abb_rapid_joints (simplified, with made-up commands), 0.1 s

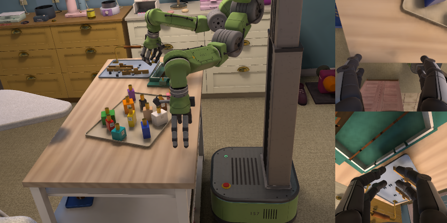R joints -9 -8 41 73 27 -116 -5, 531 -176 81, 22 -17 -96, 63 78 0, 21, tips 18 -18 147, 18 19 146, -18 19 146, -18 -18 147. L joints 59 -20 67 55 46 -128 77, 288 537 94, 0 0 -100, 0 -100 0, 126, tips 18 74 147, 18 -74 147, -18 -74 147, -18 74 147. Torso joints 748. Base. Camera 136 1559 768, 17 -85 -49, -99 -14 -9
T_ROB_R: MoveAbsJ [-9.1,-8.2,40.9,73.0,27.1,-116.1,-5.3], v10, fine, tool0;
T_ROB_R: g_MoveTo 21.3;
T_ROB_R: Set_thumb [18.4,-18.5,146.6];
T_ROB_R: Set_index [18.4,18.8,146.4];
T_ROB_R: Set_middle [-18.4,18.6,146.4];
T_ROB_R: Set_ring [-18.4,-18.2,146.6];
T_ROB_L: MoveAbsJ [58.6,-20.0,67.4,54.6,45.5,-127.7,76.9], v10, fine, tool0;
T_ROB_L: g_MoveTo 126.1;
T_ROB_L: Set_thumb [18.4,74.0,146.6];
T_ROB_L: Set_index [18.4,-74.1,146.5];
T_ROB_L: Set_middle [-18.4,-74.1,146.5];
T_ROB_L: Set_ring [-18.4,74.1,146.5];
Set_torso [747.8];
Set_base [0.0,0.0,0.0];

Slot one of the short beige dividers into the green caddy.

T_ROB_R: MoveAbsJ [-6.9,-4.0,38.4,70.7,28.5,-112.6,-18.4], v200, fine, tool0;
T_ROB_R: g_MoveTo 21.5;
T_ROB_R: Set_thumb [18.4,-18.0,146.1];
T_ROB_R: Set_index [18.4,18.6,145.9];
T_ROB_R: Set_middle [-18.4,18.7,146.4];
T_ROB_R: Set_ring [-18.4,-17.7,146.4];
